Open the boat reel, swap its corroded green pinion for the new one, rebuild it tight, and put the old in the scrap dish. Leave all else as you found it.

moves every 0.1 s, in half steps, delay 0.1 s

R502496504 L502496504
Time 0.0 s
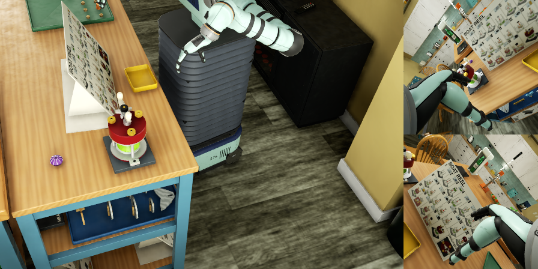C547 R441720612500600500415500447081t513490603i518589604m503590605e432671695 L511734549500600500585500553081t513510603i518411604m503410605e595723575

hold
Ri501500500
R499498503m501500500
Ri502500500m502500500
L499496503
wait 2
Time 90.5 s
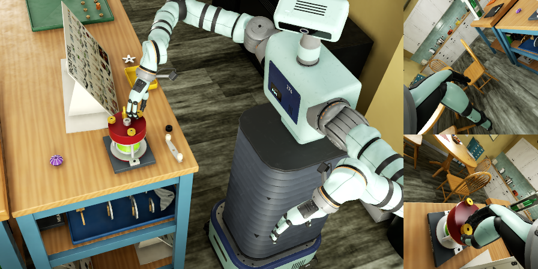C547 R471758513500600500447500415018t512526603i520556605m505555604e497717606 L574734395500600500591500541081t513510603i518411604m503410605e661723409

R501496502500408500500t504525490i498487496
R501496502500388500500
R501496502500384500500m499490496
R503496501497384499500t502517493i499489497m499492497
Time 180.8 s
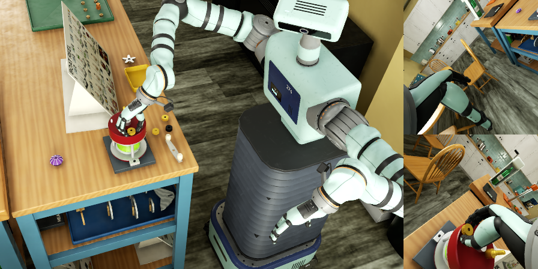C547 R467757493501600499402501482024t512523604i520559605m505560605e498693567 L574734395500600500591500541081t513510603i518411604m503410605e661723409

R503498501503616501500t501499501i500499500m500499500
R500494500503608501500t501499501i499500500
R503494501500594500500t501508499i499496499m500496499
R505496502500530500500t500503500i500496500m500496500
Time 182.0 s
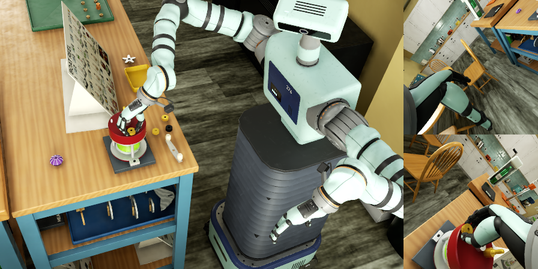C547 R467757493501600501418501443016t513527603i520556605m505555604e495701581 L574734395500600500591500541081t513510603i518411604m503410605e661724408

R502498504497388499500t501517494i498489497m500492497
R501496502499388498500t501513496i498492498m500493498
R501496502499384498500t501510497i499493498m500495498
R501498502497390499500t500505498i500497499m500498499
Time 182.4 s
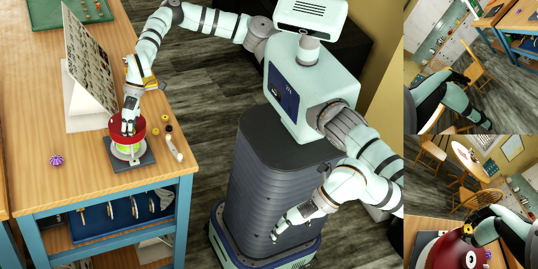C547 R467757493500600502491502400017t513527604i520556605m505556605e492714583 L574734395500600500591500541081t513510603i518411604m503410605e661724408

R501498502497402499500t500501500i501500500m500500499
R504498503498462501500t500500499i500501500m500501500
R504498503501540502500t500499500i500502500m500502500
R503496505503590501500t500499500i500503500m500503501e503460557
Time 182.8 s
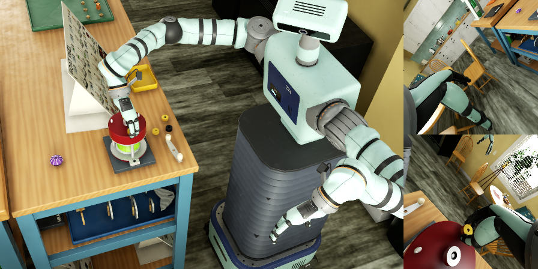C547 R467757493500600500535500406020t512524604i521557605m505556604e492718579 L574734395500600500591500541081t513510603i518411604m503410605e661724408

R503496505500610500500t501499500i500503500m500503500
R504496503498614501500i500501500
R504498500498612501500
R504498500498612501500
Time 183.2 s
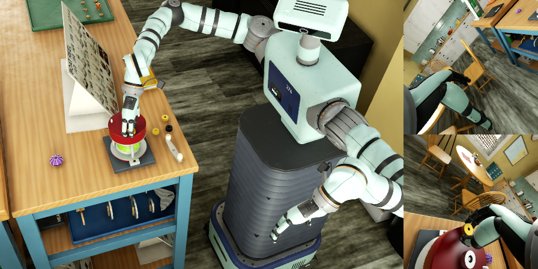C547 R467757493500600501455501411024t513523604i521560605m505560605e494703585 L574734395500600500591500541081t513510603i518411604m503410605e661724408

R502496499498614501500t500498500m500499500
R500494500500618500500
R501496502501618502500t500498500i499500500
R501496502501618502500t500498501e538456386
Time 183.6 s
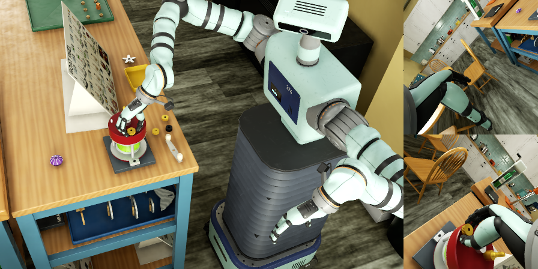C547 R467758493501600499403501478025t513522604i521559605m505559604e498692568 L574734395500600500591500541081t513510603i518411604m503410605e661723408

R501496502503618501500i499499500m501501501
R503494501503612501500t500503501i500495500m501497501
R503496501503600501500t500504500
R503496501500568500500t500502500i500499500m500499500
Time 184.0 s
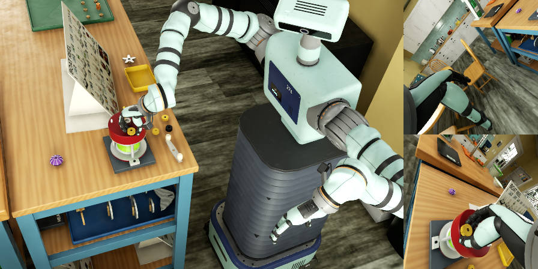C547 R467757493500600500420500560023t513522605i520557605m506558605e507689545 L574734395500600500591500541081t513510603i518411604m503410605e661723408

R503496501500528500500t501509498i499497499m500497499
Rt502518494i499492497m499493497
Rt502518494m499492497
R502496504500500500500t502518494i499491498m499492497
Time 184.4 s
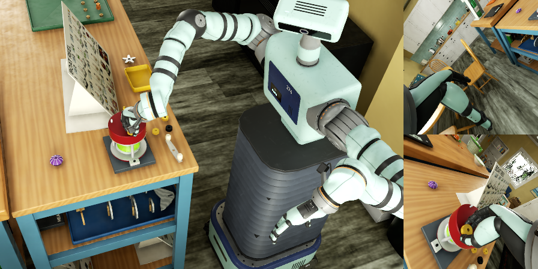C547 R467757492500600500434500575018t513525604i520555605m505556605e509690541 L574734395500600500591500541081t513510603i518411604m503410605e661723408

R503496505500476500500t502521492i498490497m500491496
R503496505500438500500t502523491i498489497m500490496
R503496505500408500500t501523491i498487496m500489496
R503496505499392498500t500521492i499488496m500490496
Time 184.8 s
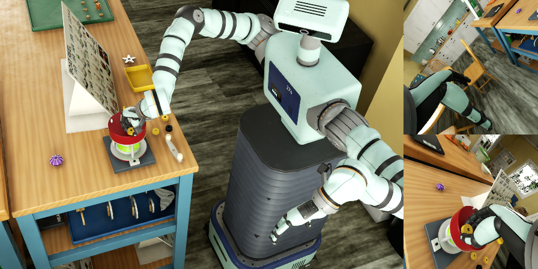C547 R467757492500600500414500552016t514526604i520555605m505555604e504688552 L574734395500600500591500541081t513510603i518411604m503410605e661723408

R503496505499384498500t500519493i499489497m500491497
R503496505498382501500t499516495i499491498m500493498
R503496505498382501500t499513496i498493498m500494498
R503496505499382498500t499510497i499494498m500495498
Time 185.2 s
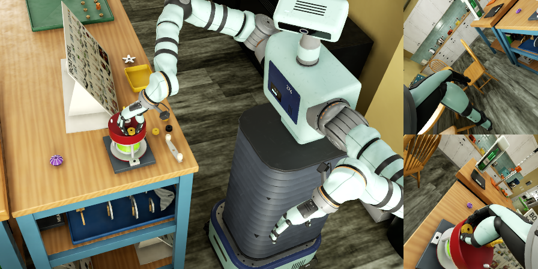C547 R467757493500600500405500468017t513527604i521555605m505556605e496696576 L574734395500600500591500541081t513510603i518411604m503410605e661723408

R502498504499382498500t499506498i499495498m500496498
R500496504497384499500t499504499i499496499m500496499
R500496504497386499500t500505499i499495499m500495499
R499496503498386501500t501511497i499493499m500492498
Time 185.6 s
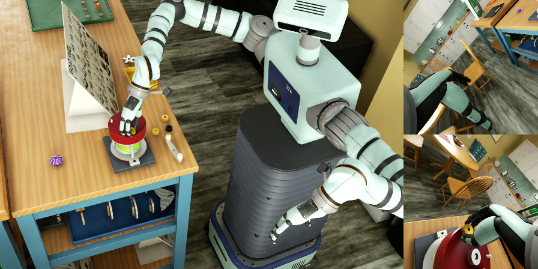C547 R467757493500600501465502406018t512526604i520556605m506557605e493708585 L574734395500600500591500541081t513510603i518411604m503410605e661724408

R499496503497388499500t500506499i500496499m500496499
R501498502497398499500t500501500i500501500m500501500
Rt500499500i500502500m500502500
R504496503500524500500t500499500i500503500m500503500
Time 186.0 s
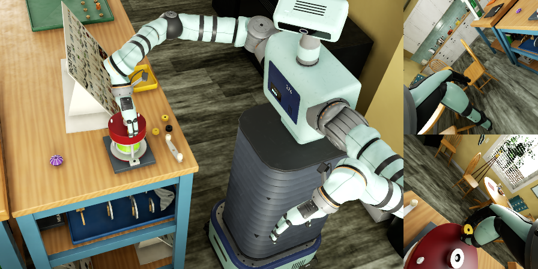C547 R467757493500600500536500407019t512525605i520556605m506557605e492718577 L574734395500600500591500541081t513510603i518411604m503410605e661724408

R503496505503582501500t500499500i500503500m500503500
R503496505500608500500i500501500e507440557
R504498503498614501500m500500499
R505498502498612501500t500498500m500499500
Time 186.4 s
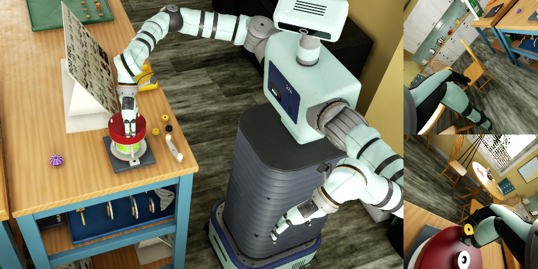C547 R467757493500600501479501402024t512523605i520559605m506560605e494706585 L574734395500600500591500541081t513510603i518411604m503410605e661724408

R504496500498612501500
R502496499498614501500t500499499
R500496500498618501500
R499496503500618500500
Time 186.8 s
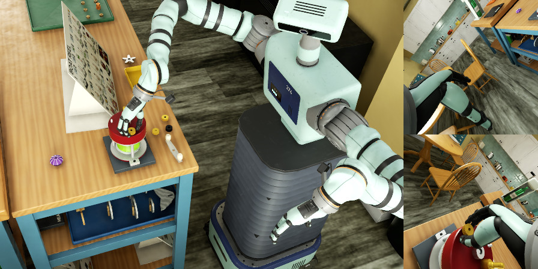C547 R468758493501600500412501452024t512522604i520559605m506560605e497693574 L574734395500600500591500541081t513510603i518411604m503410605e661724408

R501496502503618501500t500498500
R503496501503618501500
R503494501501612502500t500502501i500496500m500495500
R503494501501602502500t501505499i499497499m500497499
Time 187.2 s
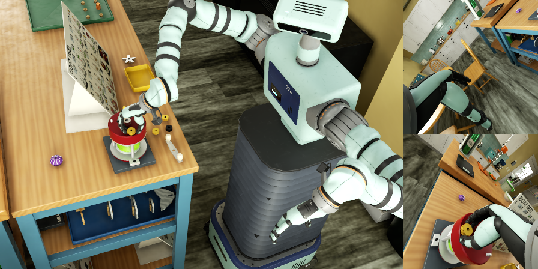C547 R467757493501600499404501529025t512521604i520558605m506559605e503688556 L574734395500600500591500541081t513510603i518411604m503410605e661724408

R503496501502560499500t501500500i500498500m500498500
R503498501502482499500t501503499i499498499m500498499
R503498505500424500500t501513497i499492499m499493498
R503498505499396498500t502523492i498487496m499488495
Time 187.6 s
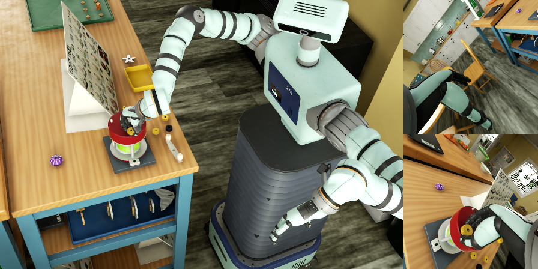C547 R467757492500600500416500554020t513523604i520556605m506556605e505688551 L574734395500600500591500541081t513510603i518411604m503410605e661724408

R505498504499386498500t502526490i498486496m499487495e459514604
R504498503500382500500i498485495
R504496503499382498500t501522491i498486495
R502496504499382498500t500519493i498488496m501490496
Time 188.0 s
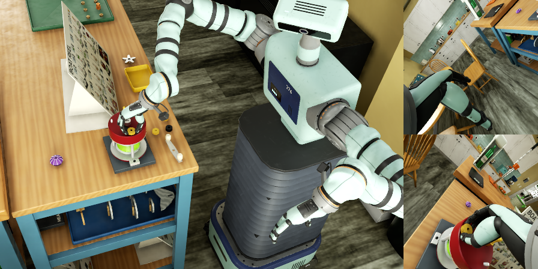C547 R467757493500600501404501471016t514527604i520556605m504554605e497693574 L574734395500600500591500541081t513510603i518411604m503410605e661724408

R502498504497384499500t500514495i499490497m501492497
R502498504497386499500t499510497i499492498m501494498
R502496504499386498500t500505499i499494499m500495499
R502498504499386498500t500503499i499495499m500496499
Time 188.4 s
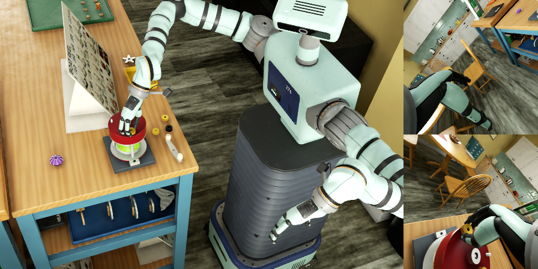C547 R467757493500600501461501408017t512526604i521556605m505555605e494706585 L574734395500600500591500541081t513510603i518411604m503410605e661724408

R502498504499388498500t500503499i499497499m500497499
R502498504497396499500t500501500i500499500m500499500
R504498503496432497500t501500500i500501500m500501500
R504498503499508498500t500499500i500502500
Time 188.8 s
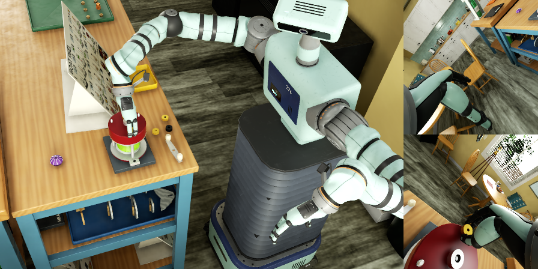C547 R467757493500600500538500408019t512524604i520556606m505556606e492718576 L574734395500600500591500541081t513510603i518411604m503410605e661724408

R503498505502574499500i500503500m500502500e501468549
R503496505501604502500t500498500i500503500m500503500
R504496503498614501500i500502500
R504496500498614501500m500502499
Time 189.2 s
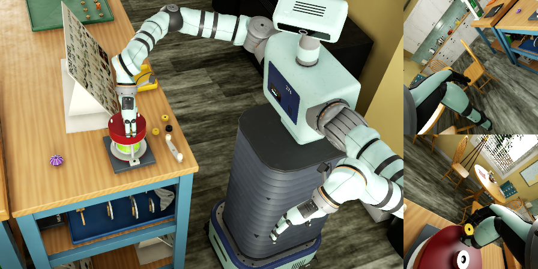C547 R467757493500600502495502400023t512523604i520559606m505559606e493711584 L574734395500600500591500541081t513510603i518411604m503410605e661724408

R504496500498612501500
R502496499498614501500
R502496499498616501500t500499500i500499500m500499500
R501496502501618502500t500498500
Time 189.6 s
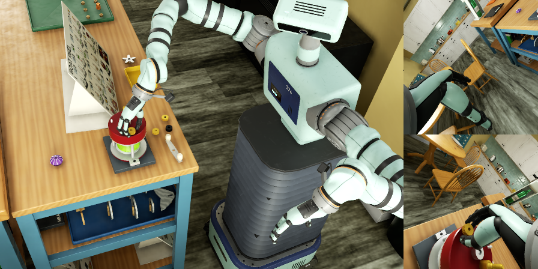C547 R468757493501600500414501449026t512522604i520560606m505561605e497692575 L574734395500600500591500541081t513510603i518411604m503410605e661724408

R501496502501618502500m501499500
R501494502501616502500e544470380
R501494502503614501500t501503500i500495500m501497500
R503494501503604501500t501504500m500495500
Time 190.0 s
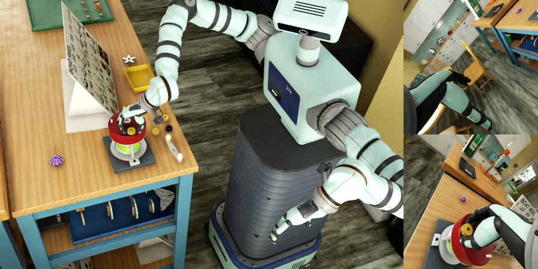C547 R467757493501600499406501535026t512520604i520559606m505560605e506686551 L574734395500600500591500541081t513510603i518411604m503410605e661724408

R504496498503584501500
R503496501500546500500t501504499i499497499m500499499
Rt502514496i498492497m500495498
Rt503523491i498487495m499490495
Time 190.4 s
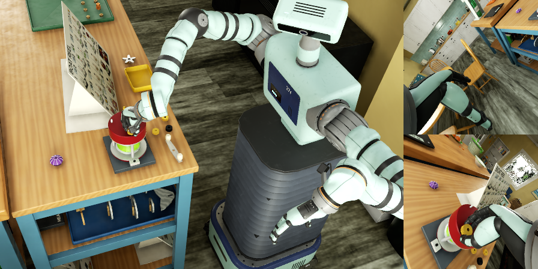C547 R467757492500600499435501576020t513523604i520555606m505556605e510688541 L574734395500600500591500541081t513510603i518411604m503410605e661724408

Rt503525490i498487495m499489495
R504496503501488502500t503524491i498487496m499490496
R502496504500454500500t502518494i498489497m500493498
R502496504500418500500t502513496i498490498m500495499
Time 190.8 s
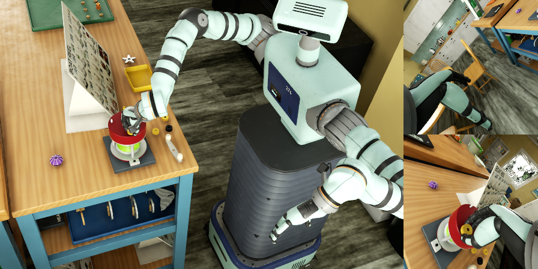C547 R467757492500600500428500569016t512526604i520555605m505554604e509687544 L574734395500600500591500541081t513510603i518411604m503410605e661724408

R503496505500398500500i499491498
R502498504499388498500t501511497i499491498m500496499
R502498504499384498500t500509498i499492498m500497499
R502498504499384498500t500506498i499494498m501498499
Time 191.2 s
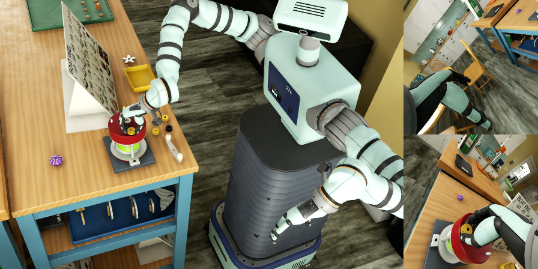C547 R467757493500600500400500497017t513526604i521556606m505555605e500689567 L574734395500600500591500541081t513510603i518411604m503410605e661724408

R504498503499384498500t500504499i499495498m501499499
R504498503499384498500t500502500i499495499m501499500
R504498503499386498500t501505499i499493498m500497499
R502498504497388499500t502511497i498490498m500493498e483580527
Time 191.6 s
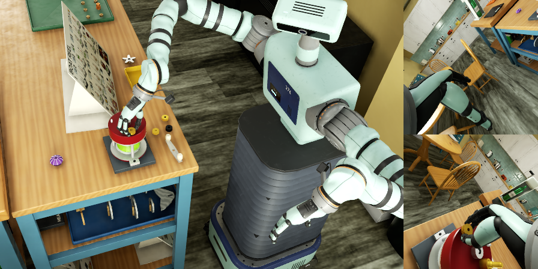C547 R467757493500600501440501420019t512525604i520556606m506557605e495701584 L574734395500600500591500541081t513510603i518411604m503410605e661724408

R501498502497388499500t502516495i498488497m499491497
R502498504499388498500t502511497i499493498m500495498
R504498503499394498500t500503499i500498499m500500499
R504498503499420498500t500499500i500501500m501502500
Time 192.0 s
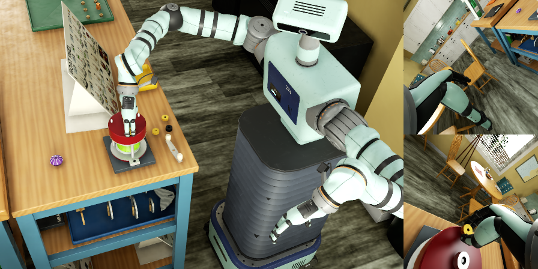C547 R467757493500600501520501402017t512526604i520555606m505555605e492716578 L574734395500600500591500541081t513510603i518411604m503410605e661724408

R504498503500492500500t500498500i500502500m500503500
R504498503501562502500t500498500i500503500m500503501
R505496504500600500500t500498500i500503500m500503501
R505496504500612500500m500501500
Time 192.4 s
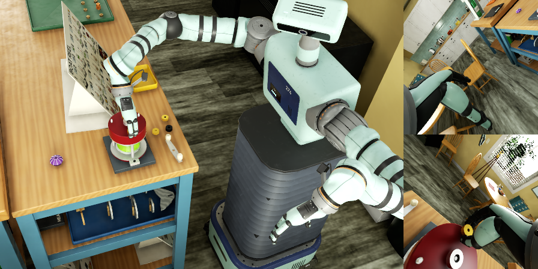C547 R467757493500600501510501400023t511523604i520558606m505558605e493713584 L574734395500600500591500541081t513510603i518411604m503410605e661724408

R504498503498612501500t501498500i500502500e514422509
R503498501498612501500
R502496499500614500500m500499500
R500496500500616500500m500498500
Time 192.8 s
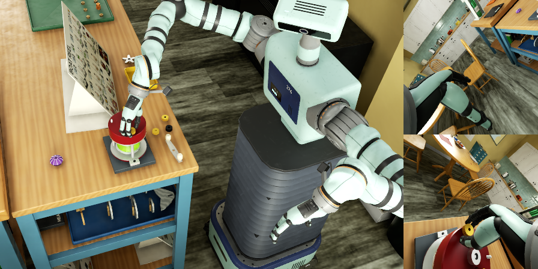C547 R468757493501600501431501428027t512521604i520560606m505560605e496697580 L574734395500600500591500541081t513510603i518411604m503410605e661724408

R499496503501618502500
R501496502501618502500e533454390
R500496500501618502500
R500494500504616503500t501502501i500496500
